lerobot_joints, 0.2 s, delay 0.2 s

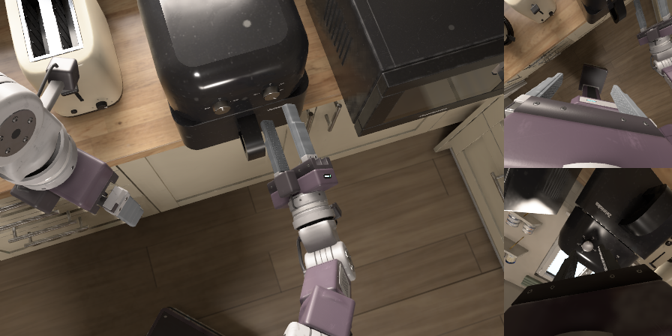R joints -5 54 98 136 69 -31, 644 30 1142, 71 71 0, -45 45 -77, 48. L joints -4 12 55 0 113 4, 373 164 1348, 0 0 -100, 0 -100 0, 110. Torso joints 743. Camera 342 -79 1950, 24 13 -96, 47 -89 0
{"right_j1.pos": -4.8, "right_j2.pos": 54.3, "right_j3.pos": 97.7, "right_j4.pos": 136.3, "right_j5.pos": 68.9, "right_j6.pos": -31.4, "right_grip.pos": 44, "left_j1.pos": -4.2, "left_j2.pos": 12.1, "left_j3.pos": 55.4, "left_j4.pos": 0.0, "left_j5.pos": 112.5, "left_j6.pos": 4.3, "left_grip.pos": 100, "t1.pos": 743.4}

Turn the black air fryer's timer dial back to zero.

{"right_j1.pos": -8.3, "right_j2.pos": 58.1, "right_j3.pos": 87.8, "right_j4.pos": 138.1, "right_j5.pos": 63.0, "right_j6.pos": -16.1, "right_grip.pos": 44, "left_j1.pos": -4.3, "left_j2.pos": 12.0, "left_j3.pos": 55.4, "left_j4.pos": 0.0, "left_j5.pos": 112.5, "left_j6.pos": 4.3, "left_grip.pos": 100, "t1.pos": 743.4}
